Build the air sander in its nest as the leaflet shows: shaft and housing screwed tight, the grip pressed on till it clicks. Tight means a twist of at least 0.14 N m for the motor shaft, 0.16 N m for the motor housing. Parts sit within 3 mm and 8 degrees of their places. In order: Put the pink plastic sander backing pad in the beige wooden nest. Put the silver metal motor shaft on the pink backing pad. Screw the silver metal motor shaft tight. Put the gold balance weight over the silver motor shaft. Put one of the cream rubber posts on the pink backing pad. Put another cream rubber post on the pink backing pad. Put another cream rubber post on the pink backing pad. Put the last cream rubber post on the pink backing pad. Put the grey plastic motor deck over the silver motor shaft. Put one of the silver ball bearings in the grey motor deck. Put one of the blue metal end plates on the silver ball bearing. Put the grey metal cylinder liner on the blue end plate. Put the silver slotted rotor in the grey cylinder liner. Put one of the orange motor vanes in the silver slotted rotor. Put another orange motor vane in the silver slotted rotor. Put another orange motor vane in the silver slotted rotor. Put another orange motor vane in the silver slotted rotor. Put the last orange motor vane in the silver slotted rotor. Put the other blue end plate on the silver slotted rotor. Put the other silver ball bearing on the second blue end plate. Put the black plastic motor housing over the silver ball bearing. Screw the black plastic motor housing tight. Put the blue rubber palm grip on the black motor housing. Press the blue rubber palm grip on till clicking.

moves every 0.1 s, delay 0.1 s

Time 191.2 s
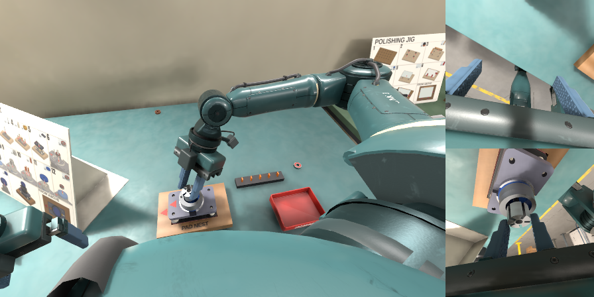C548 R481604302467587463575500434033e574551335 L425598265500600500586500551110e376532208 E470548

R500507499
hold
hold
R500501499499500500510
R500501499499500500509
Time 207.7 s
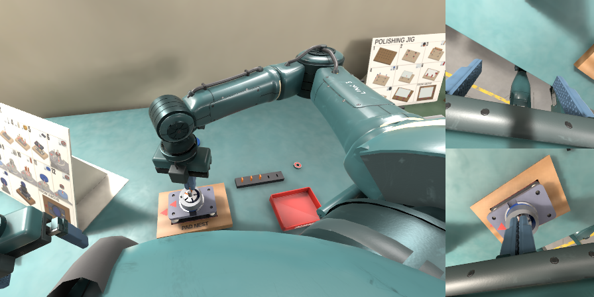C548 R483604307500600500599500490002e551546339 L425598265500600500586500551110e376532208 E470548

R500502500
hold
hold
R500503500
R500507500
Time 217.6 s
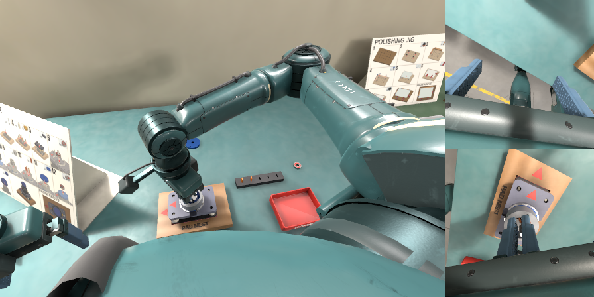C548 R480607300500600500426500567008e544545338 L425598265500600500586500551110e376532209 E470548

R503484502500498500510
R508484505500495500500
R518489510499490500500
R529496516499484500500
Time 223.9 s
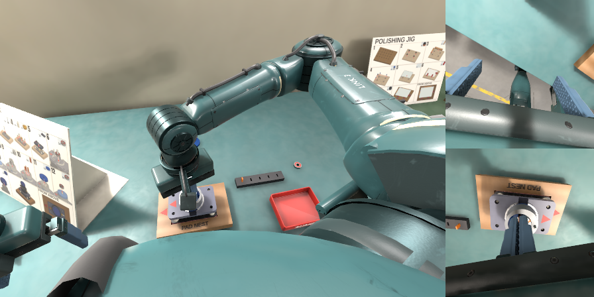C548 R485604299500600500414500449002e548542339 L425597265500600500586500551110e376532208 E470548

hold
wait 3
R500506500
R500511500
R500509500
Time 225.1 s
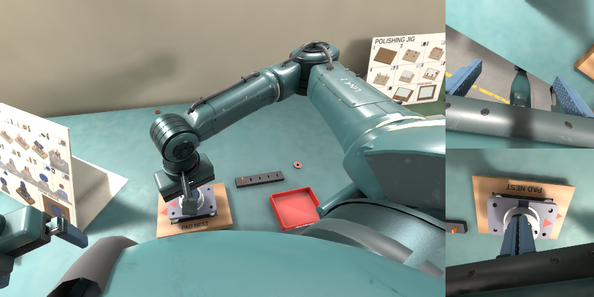C548 R485608299500600500414500449002e548544339 L425597265500600500586500551110e376532208 E470548

hold
hold
R500496500
R500488500
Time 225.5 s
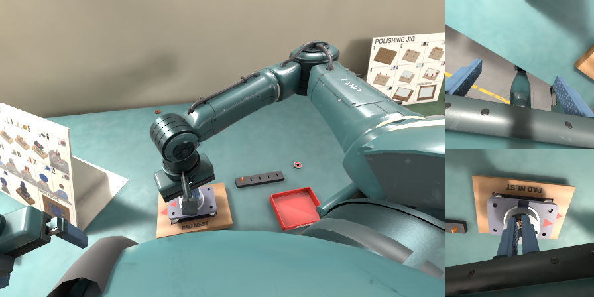C548 R485608299500600500414500449008e548544339 L425597265500600500586500551110e376532208 E470548

R503483503500501500510
R507481506500502500500
R516486512500504500500
R526494520500507500500
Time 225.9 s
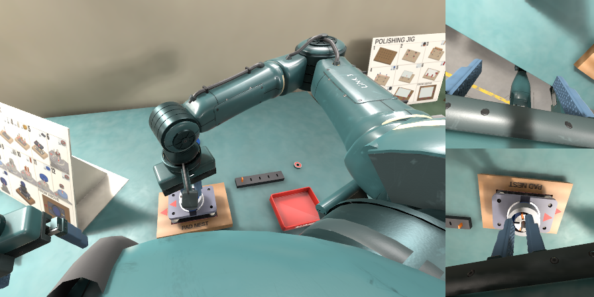C548 R486602300500600500413500450018e551541339 L425597265500600500586500551110e376532208 E470548

R535504526500509500500e549498495
R539512529500510500500
R540517530500511499500
R540521530500511499500
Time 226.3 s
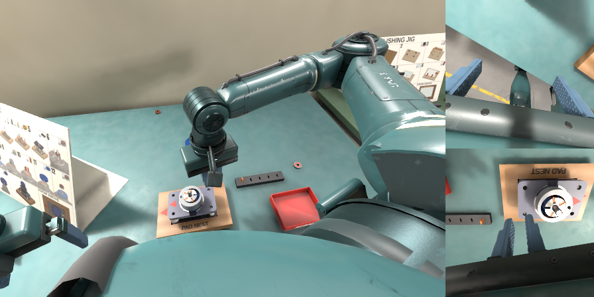C548 R498603310499600500408499461018e569540337 L425598265500600500586500551110e376532208 E470548

R537524528500510499500
R534526525500509500500
R527525520501507500500
R517521513501504500500
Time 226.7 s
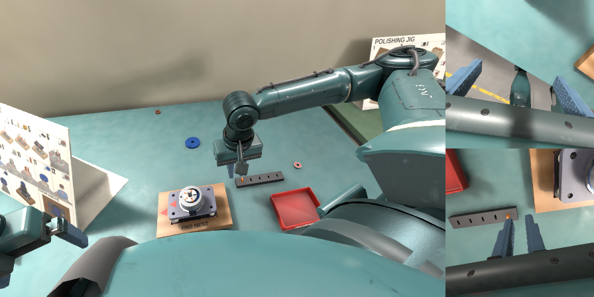C548 R514612323500600499403500475018e588544330 L425598265500600500586500551110e376532208 E470548

R509515507500502499500
R503507503
hold
hold
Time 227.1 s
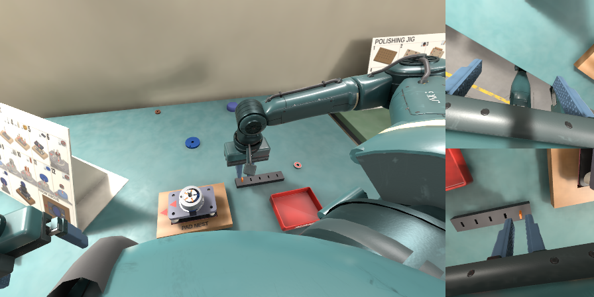C548 R519619326500600500402500479018e592546328 L425598265500600500586500551110e376532208 E470548

hold
R499508500
R499517500
R500520500
R500516500e497502502
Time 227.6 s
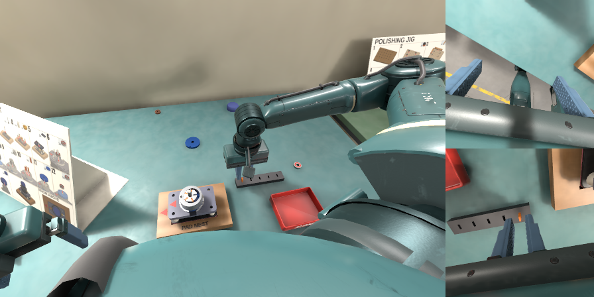C548 R518622327500600500402500479018e591547328 L425598265500600500586500551110e376532208 E470548

R500508500
hold
hold
R500500500500500501482
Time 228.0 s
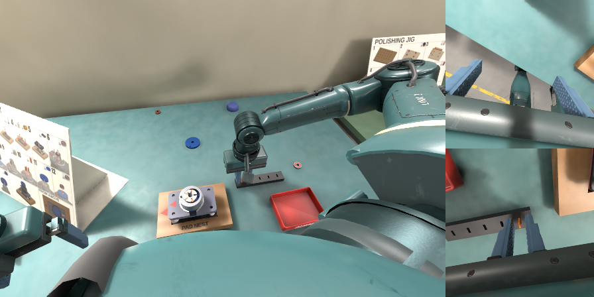C548 R518626326500600500402500479018e590548329 L425598265500600500586500551110e376532208 E470548

hold
hold
hold
hold
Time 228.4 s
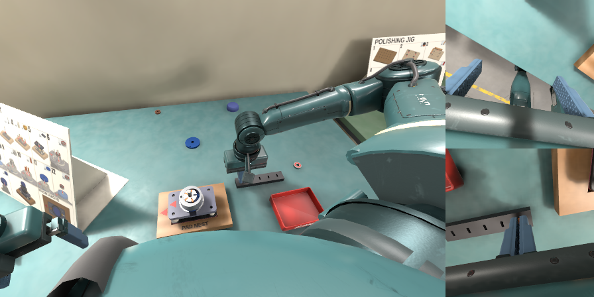C548 R518626326500600500402500479002e590548328 L425598265500600500586500551110e376532208 E470548

hold
R500492500
R499484499500499500500
R493478496500490500500
R485477491500480500500
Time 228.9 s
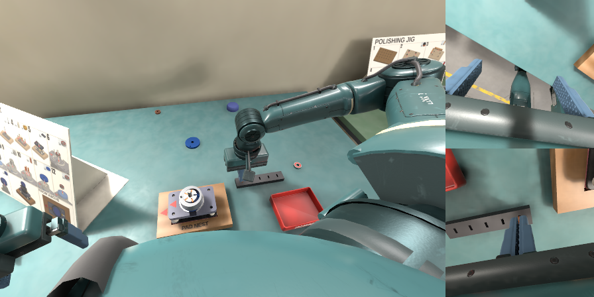C548 R518623326499600500402499478002e591547328 L425598265500600500586500551110e376532208 E470548

R476474485500468499500
R470472481500460499500
R467472478500455500500
R467474478499454500500e463487515
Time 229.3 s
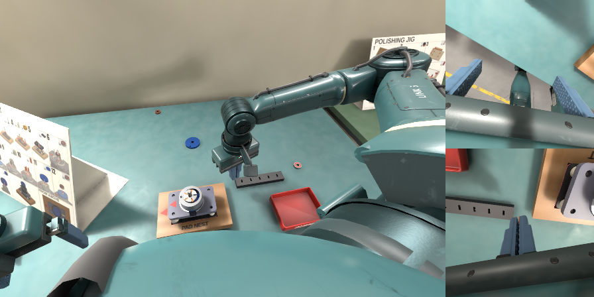C548 R510613320500600500420500440002e583544333 L425598265500600500586500551110e376532208 E470548

R468476478499454500500e460486513
R467477479499454500500e459486510
R469480479499456500500
R472484481500460500500
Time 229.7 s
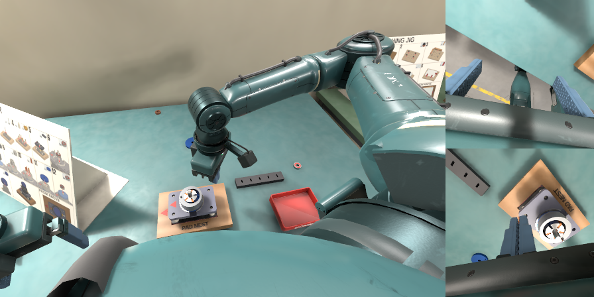C548 R496602311500600500473500404002e566539338 L425598265500600500586500551110e376532209 E470548

R478491486500469500500
R485499490500480500500
R493502495499490501500
hold
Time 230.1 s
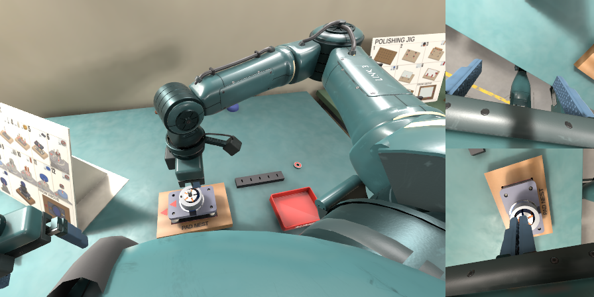C548 R487598305501600500519500402002e554536339 L425597265500600500586500551110e376532209 E470548

hold
hold
R500506500
R500512500
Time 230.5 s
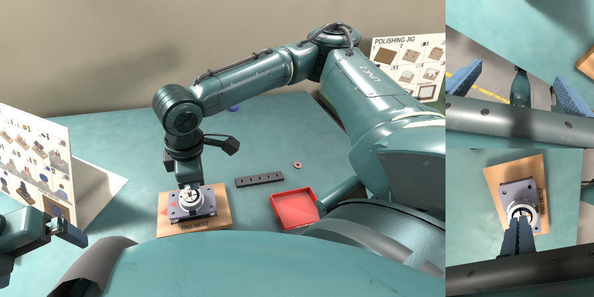C548 R487598304499600500522500402002e553537339 L425597265500600500586500551110e376532208 E470548

R501513500
R501511499
R501509499
R500507500
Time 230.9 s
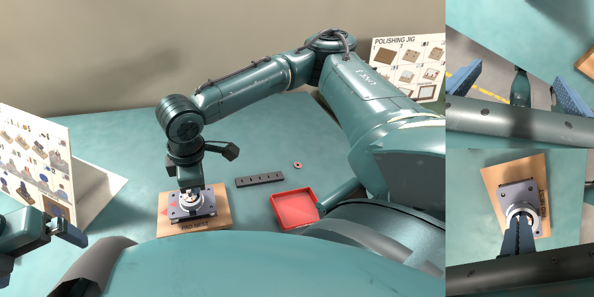C548 R487603304500600500522500402002e553539339 L425597265500600500586500551110e376532208 E470548

R500504500
R500502500
hold
hold
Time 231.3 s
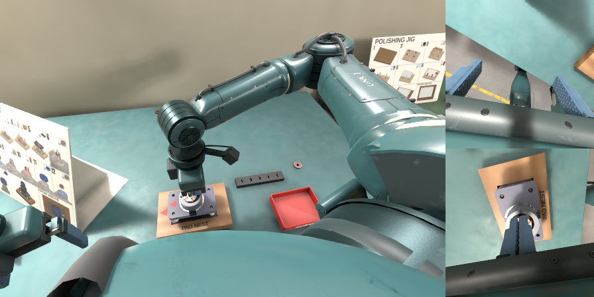C548 R487605304499600500522500402002e553540339 L425597265500600500586500551110e376532208 E470548

R500504500
R500507500
R500508500
R500507500
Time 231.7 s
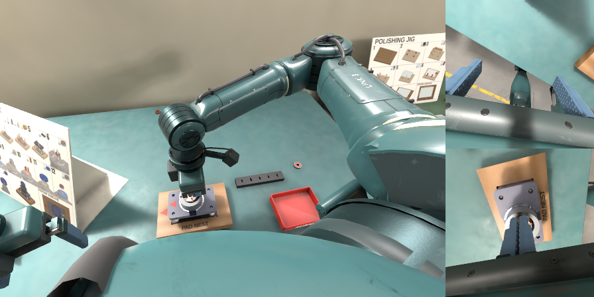C548 R487607304500600500522500402002e553541339 L425597265500600500586500551110e376532208 E470548

hold
hold
hold
R500500500500500500510
R500500500500500500507
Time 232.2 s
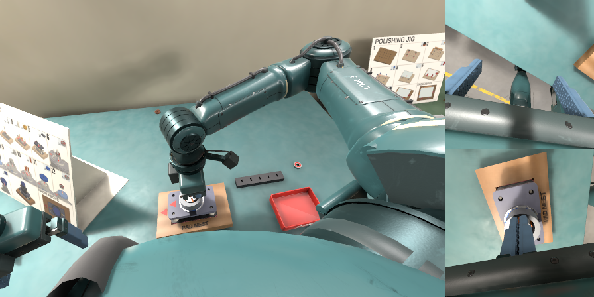C548 R487608304500600500522500402002e553542339 L425597265500600500586500551110e376532208 E470548

hold
hold
R500495500
R500488500
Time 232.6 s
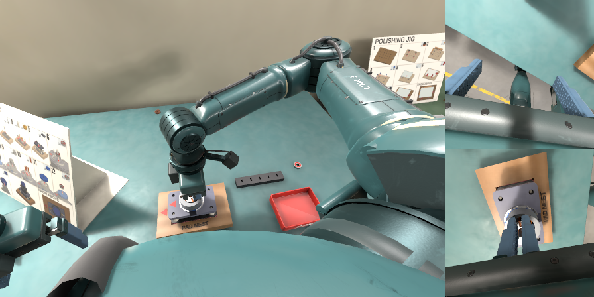C548 R487608304499600500522500402008e553542339 L425597265500600500586500551110e376532208 E470548

R499482504500505500540
R498481510500513500540e502486499
R497484518500525500540
R495491526500536499540
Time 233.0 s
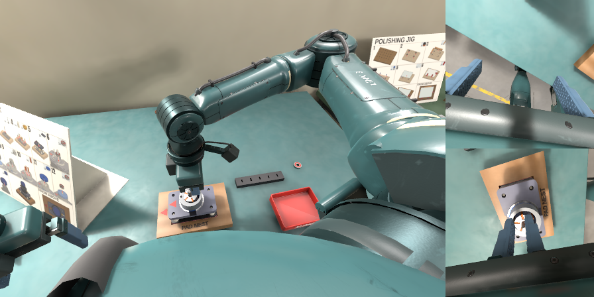C548 R486602306499600500514500401021e554539339 L425597265500600500586500551110e376532208 E470548

R494498531500544499540
R493503533501547500537
R493505534501548500500
R493507534501548500500e499500500
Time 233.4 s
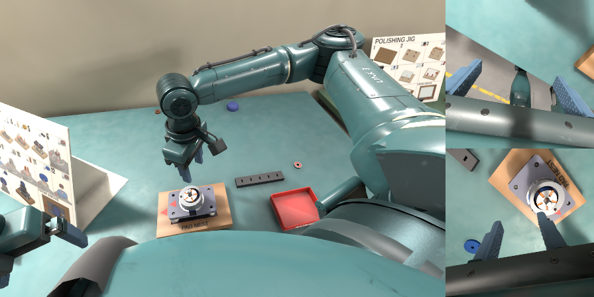C548 R484600317500600500457500410057e556538339 L425597265500600500586500551110e376532208 E470548

R493509534501548500500
R493510533501547500500
R494511533501547500500
R494511534501548500500
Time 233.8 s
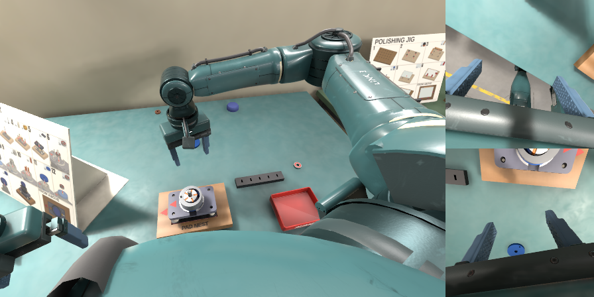C548 R481603332500600500409500458076e555540339 L425598265500600500586500551110e376532208 E470548

R493512534501548500500e493506500
R493513533501548500500e491505500
R493514533501548500500e488506500
R494515533501548500500e486507500
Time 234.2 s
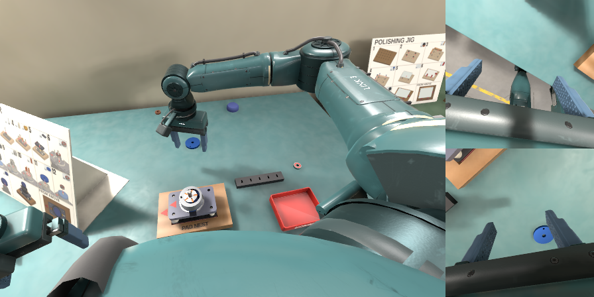C548 R478609346500600500403500525076e552543339 L425598265500600500586500551110e376532208 E470548

R493515534501548500500
R493517534501547500500
R493519533501547500500
R493519532501545500500
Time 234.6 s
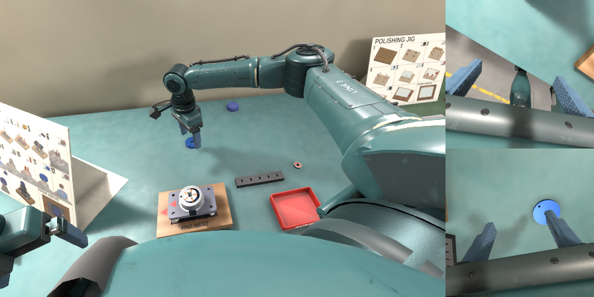C548 R475614360500600499442501581076e546546339 L425597265500600500586500551110e376532208 E470548

R495519526501538500500
R496519519501528500500e483508496
R497514511501517500500
R499507505
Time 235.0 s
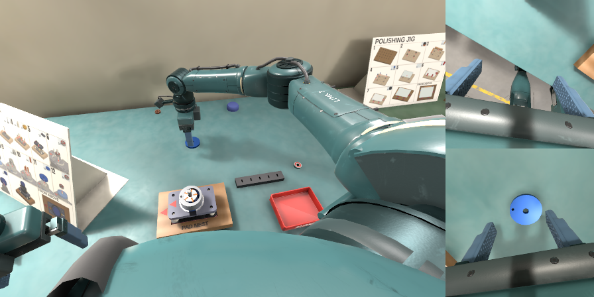C548 R472622371500600499493501600076e537551337 L425597265500600500586500551110e376532208 E470548

R500502501
hold
hold
R501508502
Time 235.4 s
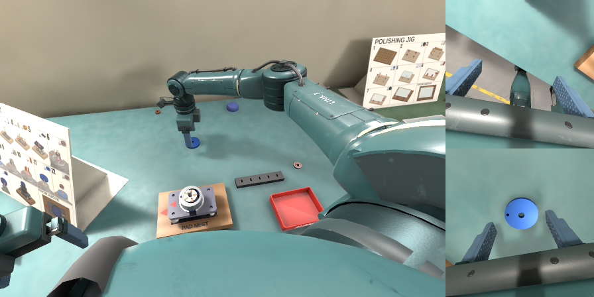C548 R472624372500600500499500600076e536552336 L425598265500600500586500551110e376532208 E470548

R501516503
R501519502
R500515500
R500509499
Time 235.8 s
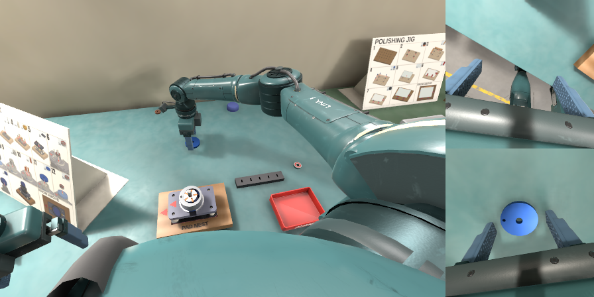C548 R472630373500600500499500600076e535555336 L425598265500600500586500551110e376532208 E470548

R500503500
hold
R500500500500500500460
R500500500500500500460
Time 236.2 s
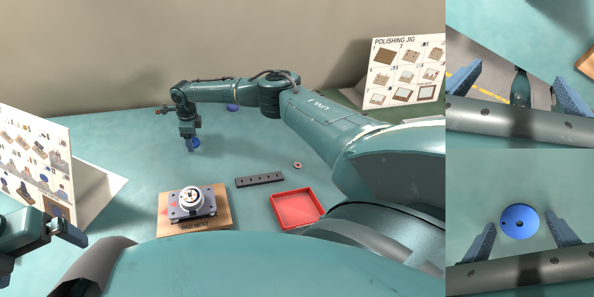C548 R472632373500600500499500600076e534556335 L425598265500600500586500551110e376532208 E470548

R500500500500500500460
R500500500500500500460
R500500500500500500490
R500500500500500500490
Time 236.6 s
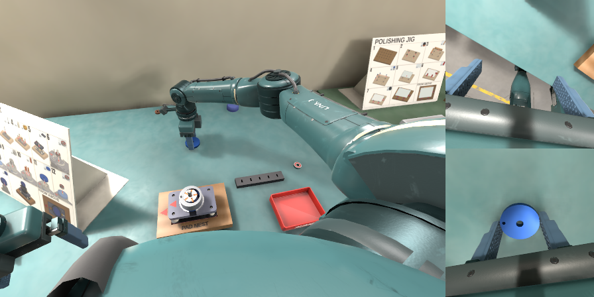C548 R472632373500600500499500600056e534556335 L425598265500600500586500551110e376532208 E470548

R500500500500500500490
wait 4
R500492500
R500484499500501500500
R501478492500504500500
R502476482500508500500
R504474470500514500500
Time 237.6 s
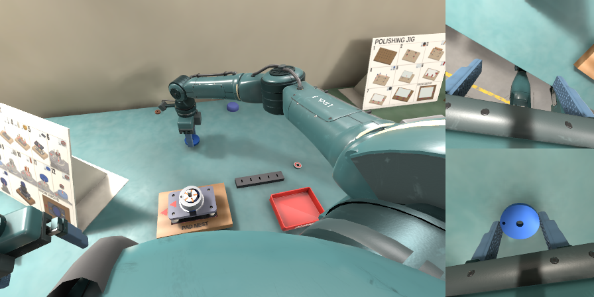C548 R472626372500600500501500600056e537553336 L425598265500600500586500551110e376532208 E470548

R505472460500518500500e526482505
R506472453500521500500e524481504
R506473450500522500500e519481503
R507476449500523499500e517487501
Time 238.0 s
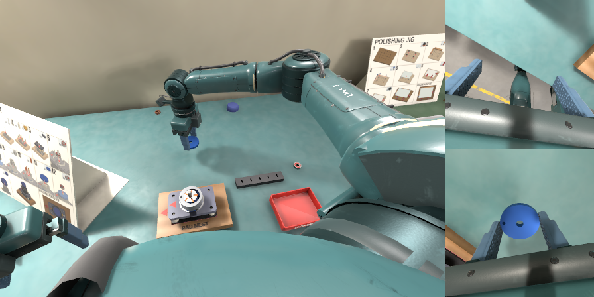C548 R474616356499600501525500597056e547547339 L425598265500600500586500551110e376532208 E470548

R507476448500524500500e512489501
R506477448500524500500e509489500 Le500499500
R507480447499524500500e504491501
R506479448499524500500
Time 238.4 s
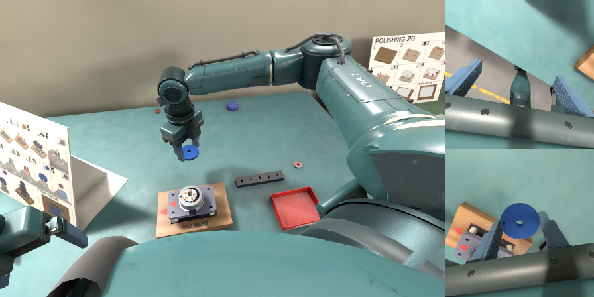C548 R478605335500600501555499583056e553541339 L425597264500600500586500551110e376532208 E470548

R507484446500524500500
R506487449500523500500
R505492453500521500500
R504500465499516500500
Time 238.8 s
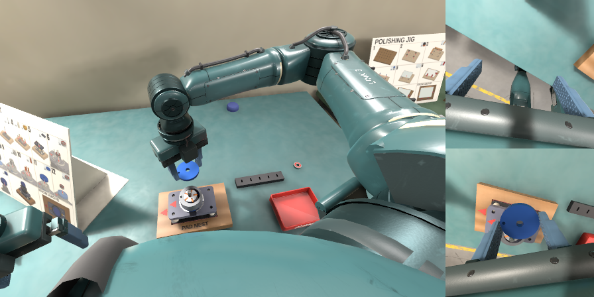C548 R481599313500600501580500560056e552538339 L425598265500600500586500551110e376532208 E470548

R502506478499510500500
R501506490e496501500
R500503497e498499500
Re500498500
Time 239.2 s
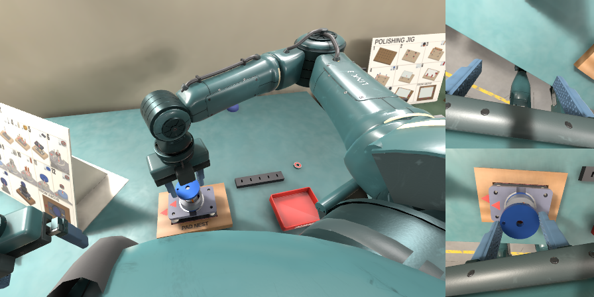C548 R482600303500600500588500547056e548539339 L425598265500600500586500551110e376532208 E470548

hold
hold
R500503500500501500500
R501507500500502500500
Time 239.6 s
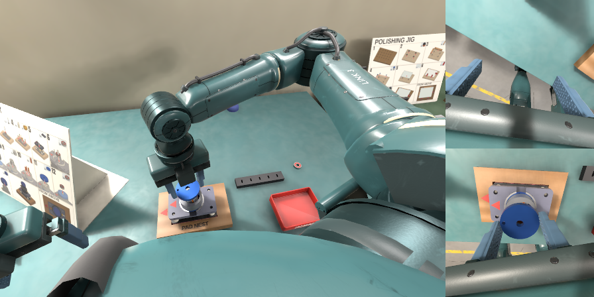C548 R482600303500600500588500547056e548539339 L425598265500600500586500551110e376532208 E470548

R501509500500502500500
R501508500
R501505500
hold
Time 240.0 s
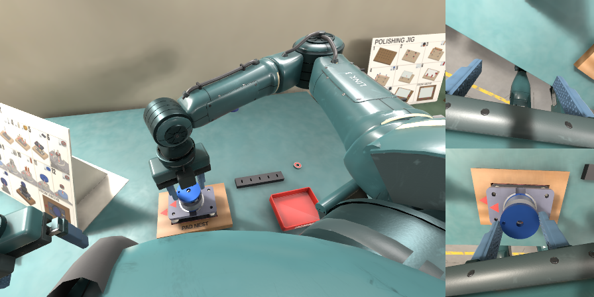C548 R482603303500600500589500545056e548540339 L425598265500600500586500551110e376532208 E470548

hold
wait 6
R500505499
R500509499
R500510499
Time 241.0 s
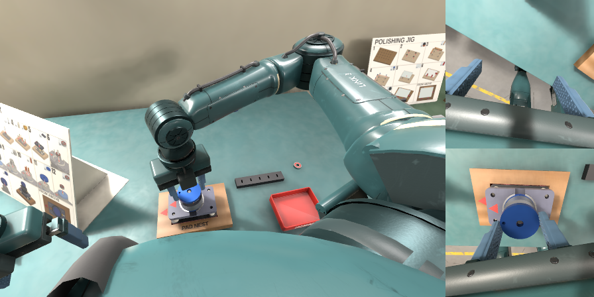C548 R483605303500600500589500545056e548541339 L425598265500600500586500551110e376532208 E470548

R500508499
hold
hold
hold
